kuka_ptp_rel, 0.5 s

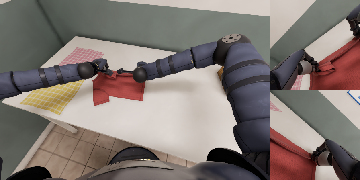R joints 91 20 -120 100 -150 76 -64, 606 -81 46, 28 -6 -96, 93 -23 28, 0, tips 13 45 124, 21 50 126, 4 48 125, -13 47 122, -28 48 109. L joints 80 43 -100 104 24 -49 77, 620 130 69, 28 -6 -96, -93 22 -29, 0, tips 14 -42 126, 22 -53 126, 4 -51 125, -13 -47 121, -27 -49 109. Torso joints 657. Base. Head -5 55. Camera 122 -6 558, 57 -5 -82, -9 -100 0

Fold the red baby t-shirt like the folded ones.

R: PTP_REL {A1 -1.53, A2 -0.98, A3 -1.55, A4 1.40, A5 -4.45, A6 3.30, A7 3.53}
L: PTP_REL {A1 -4.78, A2 1.86, A3 1.12, A4 2.45, A5 -9.36, A6 0.04, A7 4.79}
